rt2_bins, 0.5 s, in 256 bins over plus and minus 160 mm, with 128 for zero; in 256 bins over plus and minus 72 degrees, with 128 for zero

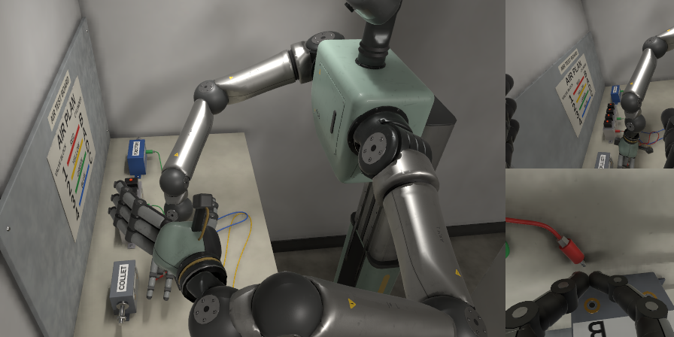R 587 59 931, 34 11 -94, -6 99 10, 0, tips 0 -9 145, 23 102 130, 0 6 147, -23 102 129. L 511 360 1484, 28 -96 -10, -91 -23 -34, 126, tips 0 76 145, 23 -74 147, 0 -74 147, -23 -74 147. Base. Camera 472 839 1939, -15 -76 -63, -99 15 5

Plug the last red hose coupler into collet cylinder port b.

0 119 115 119 119 128 166 210 128 116 128 128 128 128 128 140 128 128 128 128 128 128 128 128 128 128 0 128 128 128 128 128 128 128 128 128 128 128 128 128 128 128
